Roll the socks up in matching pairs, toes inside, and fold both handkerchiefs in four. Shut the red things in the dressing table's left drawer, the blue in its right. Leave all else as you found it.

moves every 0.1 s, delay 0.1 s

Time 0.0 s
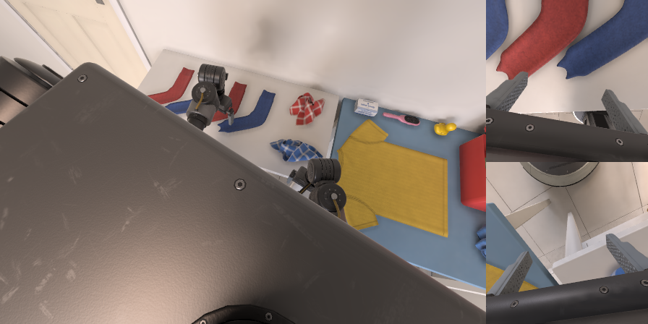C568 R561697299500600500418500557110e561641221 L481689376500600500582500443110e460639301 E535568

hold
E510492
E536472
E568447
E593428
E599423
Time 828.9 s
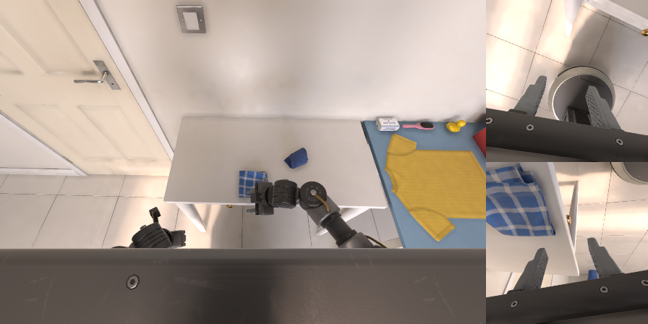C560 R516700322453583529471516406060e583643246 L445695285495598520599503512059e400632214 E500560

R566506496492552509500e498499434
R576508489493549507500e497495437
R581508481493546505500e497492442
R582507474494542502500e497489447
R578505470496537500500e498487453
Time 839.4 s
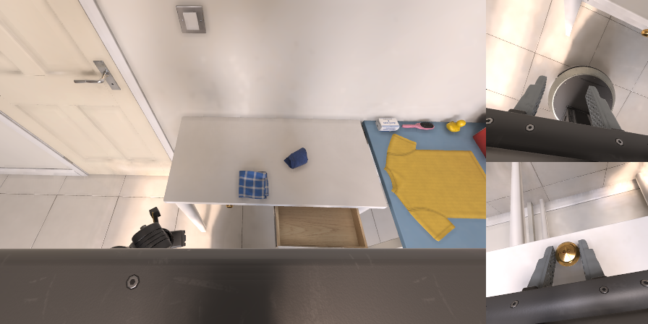C560 R586739271503570571400500504034e577633193 L445695285495598520599503512059e400632214 E500560

R498500483497500500500
R498500487
R498500492
hold
hold
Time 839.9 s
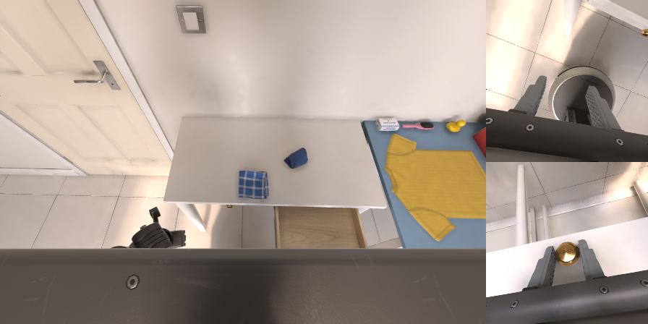C560 R585739266502572570400500504034e577631191 L445695285495598520599503512059e400632214 E500560

R500500500500500500500 L499498500
hold
L500499500
hold
R500500500500500500504
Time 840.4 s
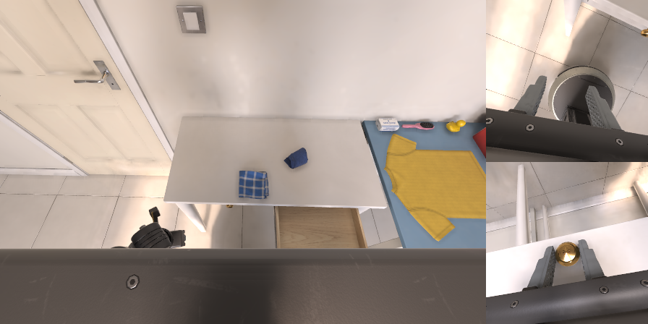C560 R586739266502572570400500504034e577631191 L445695286495598520599503512059e401632213 E500560

R499500500
R498500499499500500522
hold
hold
hold
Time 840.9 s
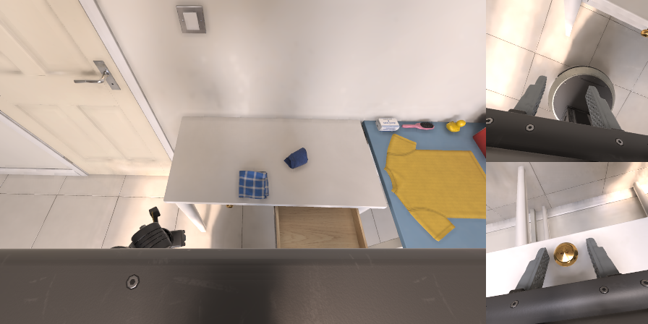C560 R585739266502572569400500504056e577631190 L445695286495598520599503512059e401632213 E500560

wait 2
R501490493
R501479485
R501469481500501500500
R500464483500502501500
R499463492495505503500
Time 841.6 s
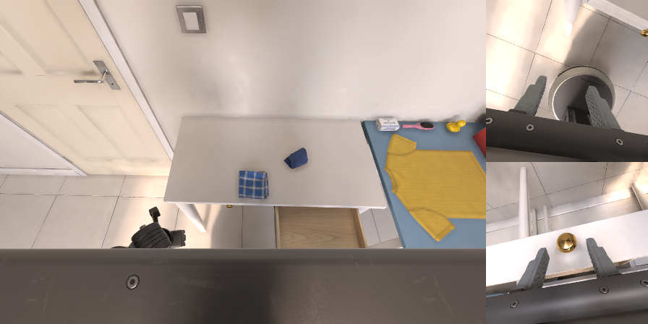C560 R585729260503573569400500505056e577622178 L445695286495598520599503512059e401632214 E500560

R497465503490509506503
R494467512488511507500
R491470516488511507500
R489473519488511508500
R487475521488511508500
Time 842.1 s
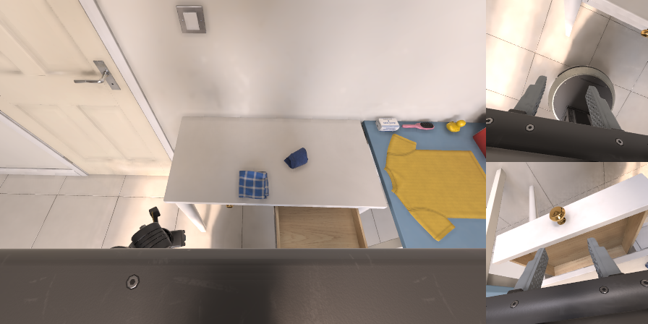C560 R582711263505585553403491523059e572618173 L445695285495598520599503512059e401632213 E500560

R487481522488511507500
R485487523488511507500
R483492525491513506500 L500500500
R482494527493516505503
R478496529494517504500e469520534
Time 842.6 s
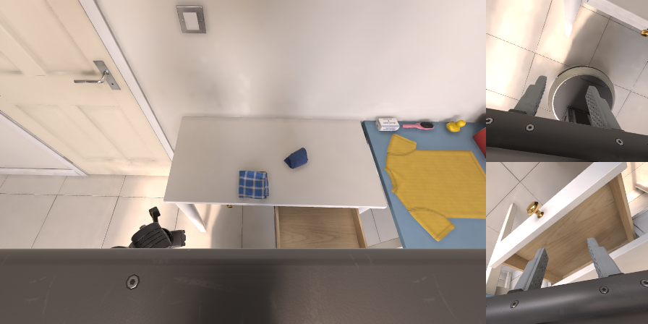C560 R573703277503594534414485549061e562627185 L445695285495598520599503512059e401632213 E500560

R475496532494516504500e486522539
R472497532494516504500e497524546
R473498532495515504500
R471499533495515503500
R469499534494516503500
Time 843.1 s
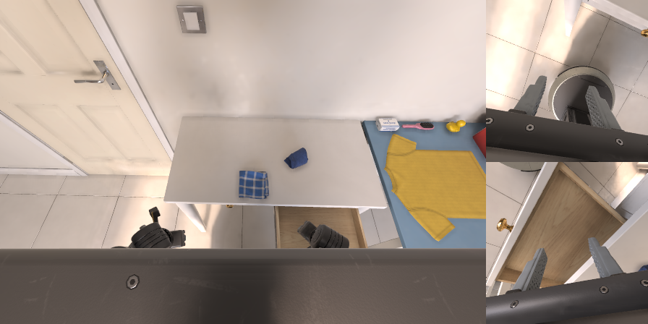C560 R561701293504597525431484571062e558639210 L445695285495598520599503512059e401632214 E500560

R476499526495512502500e508515563
R488499513e526509537
Re540505517
Re542502510
Re538500506
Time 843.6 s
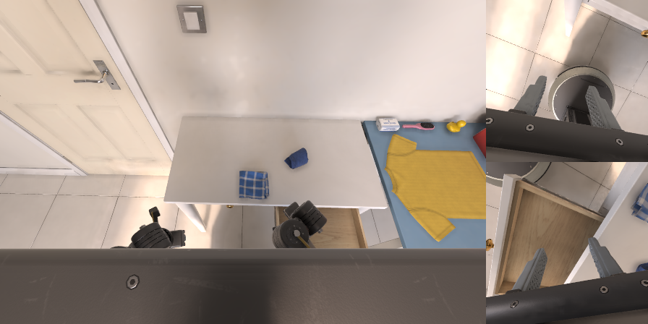C560 R552700301505598520442486580062e571644229 L445695285495598520599503512059e401632213 E500560

Re532498503
Re527498500
Re522497498
R498499502499501501503e517498500
R485499516498507503500e501501521
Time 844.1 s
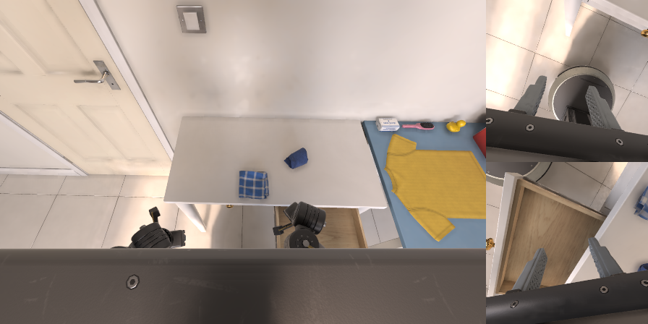C560 R552701302505598519443487581062e585643231 L445695285495598520599503512059e401632214 E500560

R471499531496513504500e479504541
R463498540494516504500e462503548
R464498539494516504500
R477498523497510503500e474499521
R493499507e496500501
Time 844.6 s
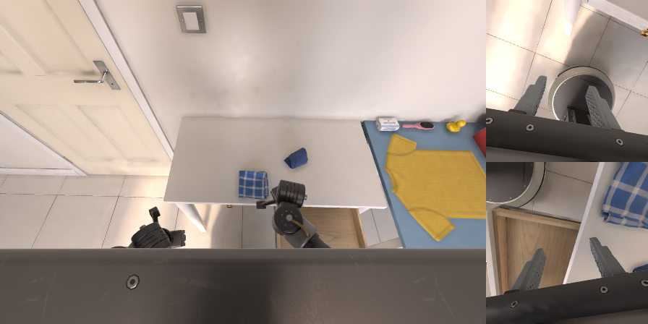C560 R538700317502599510464491593065e571644250 L445695285495598520599503512059e402632213 E500560

Re507501491
Re506501490
Re505500491
Re504500491
hold
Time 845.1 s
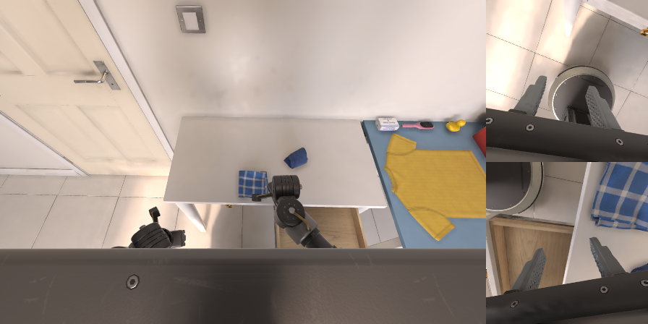C560 R537700318502599510464491593065e573644247 L445694285495598520599503512059e401632213 E500560

Re501500494
hold
hold
hold
hold
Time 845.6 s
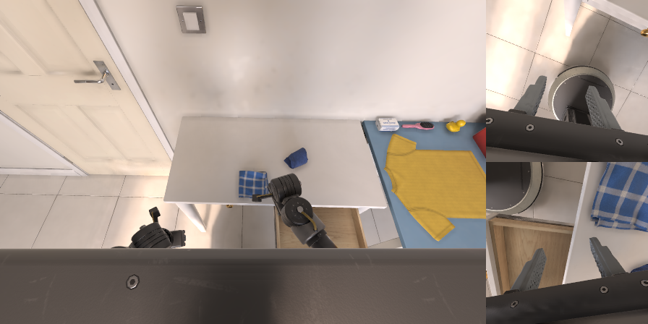C560 R537700318502599510464491593065e574644245 L445695285495598520599503512059e401632214 E500560

hold
hold
R498500501500501500500e493500505
R487500514498506501500e482499519
R474500528496512502500e472495534
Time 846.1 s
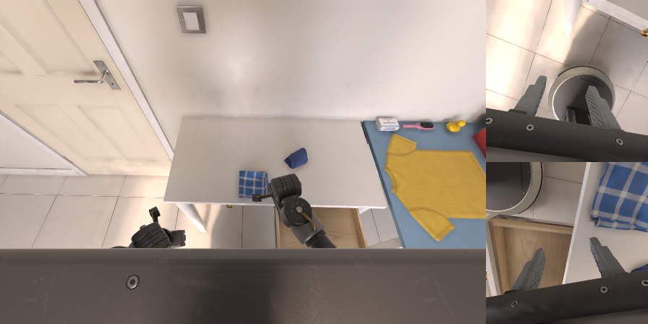C560 R535701321501600509468491594065e570644249 L445695286495598520599503512059e401632214 E500560

R468501537495515502500e471492544
R467503538496516501500e475488548
R466506540496518502500
R462507542496519503500
R470506533497514502500
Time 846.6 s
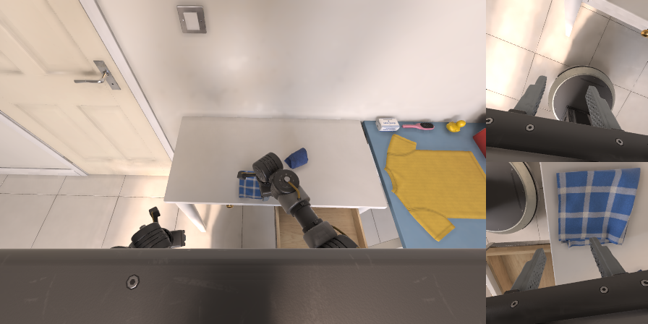C560 R518703340501600502496498600065e555637273 L445695285495598520599503512059e401632214 E500560

R480505522498510500500
R489502512
hold
hold
R501500500
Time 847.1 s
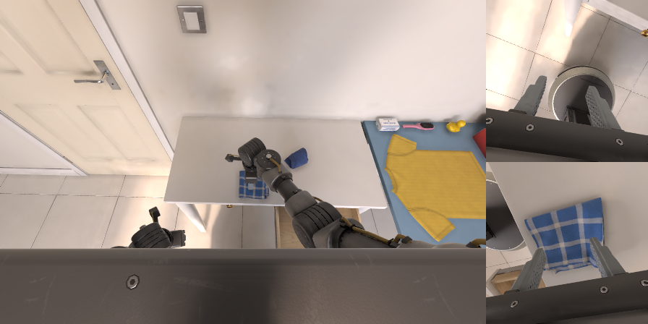C560 R513704346501600500504500600065e551633281 L445695286495598520599503512059e401632214 E500560

hold
R499503501
R499506501500500501500
R499509500500499501500
R499512500500498501500e502497507
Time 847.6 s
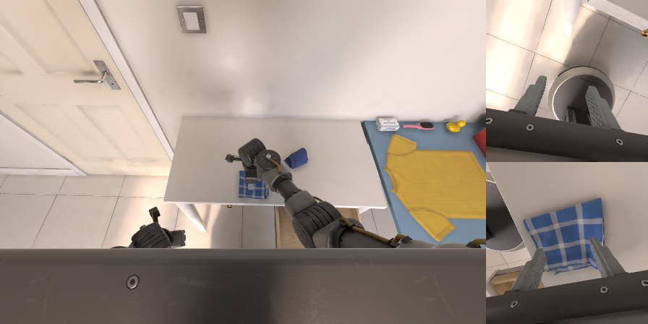C560 R513707346500600500504500600065e551632281 L445695285495598520599503512059e401632214 E500560

R499514501500498500500
R500515501500498500500
R498512500
R499508500501499501500
R500504500
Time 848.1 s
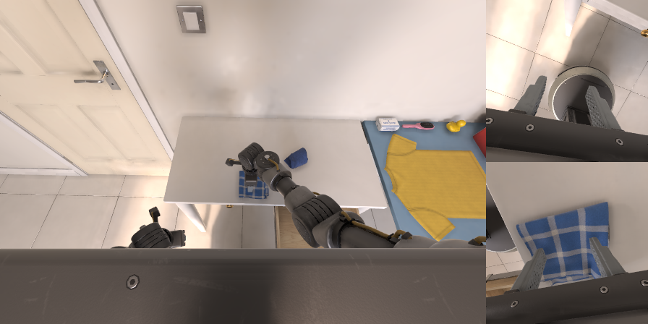C560 R512713347499600500501500600065e550630285 L445695285495598520599503512059e401632213 E500560

R501502500500499500500
R500500500
hold
hold
R500501500
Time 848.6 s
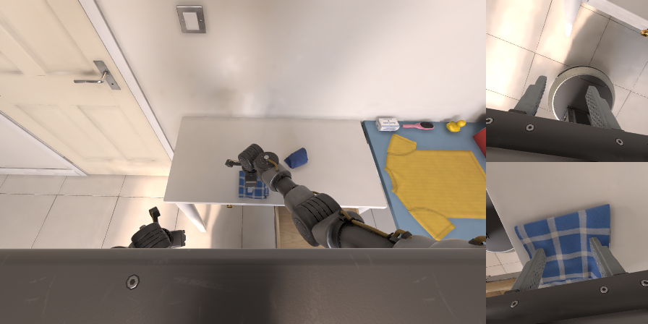C560 R512713347499600500500500600065e550630285 L445695285495598520599503512059e401632213 E500560

R500502500
R500503500
R500503500
R500503500
R500503500
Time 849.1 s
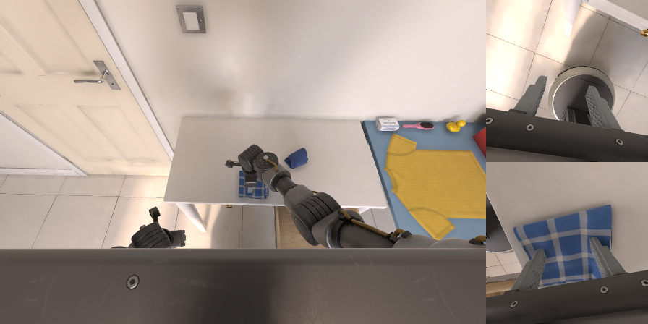C560 R512715347499600500500500600065e550630286 L445695285495598520599503512059e401632213 E500560

R500503500
R500502500
R500502500
R500503500
R500503500
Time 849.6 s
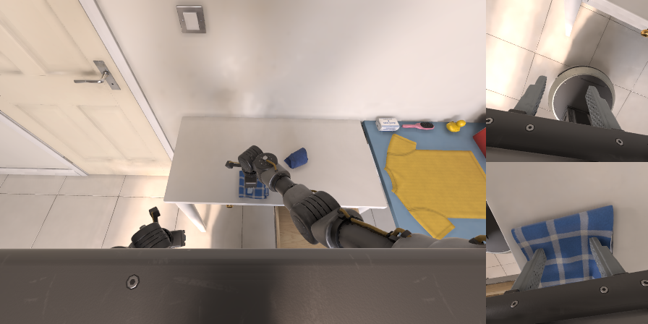C560 R512716347499600500500500600065e549629286 L445695285495598520599503512059e401632213 E500560

R500503500
R500503500
R500500500
R500499500
hold
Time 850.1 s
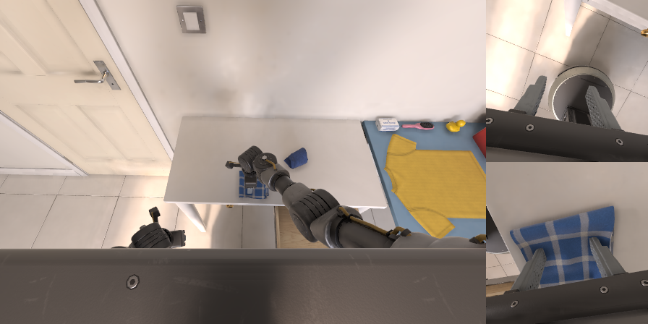C560 R512717347499600500500500600065e549629287 L445695285495598520599503512059e401632213 E500560

hold
hold
hold
hold
R501499500
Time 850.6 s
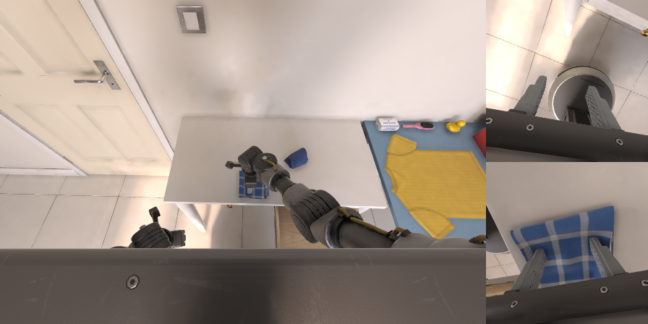C560 R512717347499600500500500600065e549629287 L445695285495598520599503512059e401632213 E500560

R501500500
hold
R500501500
R501502499500498500500
R503502499500496500500
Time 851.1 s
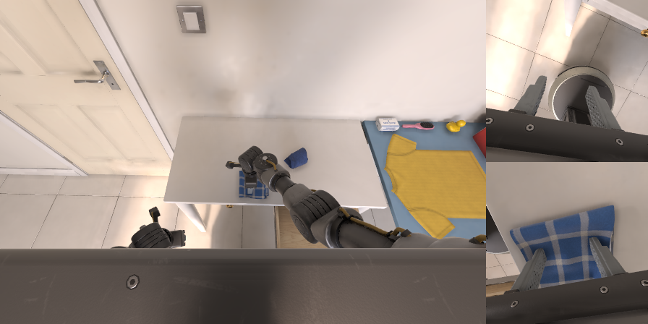C560 R513717347499600500498500600065e549629287 L445695285495598520599503512059e401632213 E500560

R506502499500492500500
R509502499500488500500
R511502498500486500500
R511502498500487500500
R511502498500487499500
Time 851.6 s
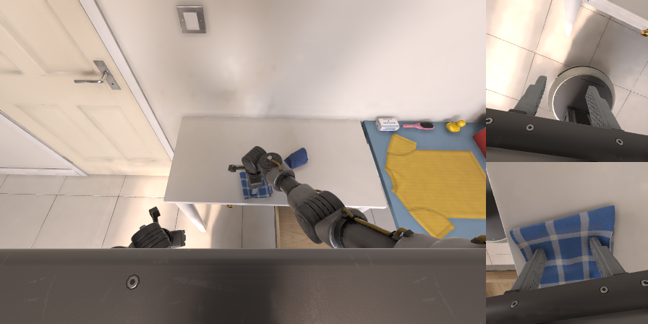C560 R516717346499600500479500598065e553630287 L445695286495598520599503512059e401632214 E500560

R512502498500486499500
R511502498500486500500
R512502498500486500500
R513501498500486500500
R513502498501486500500
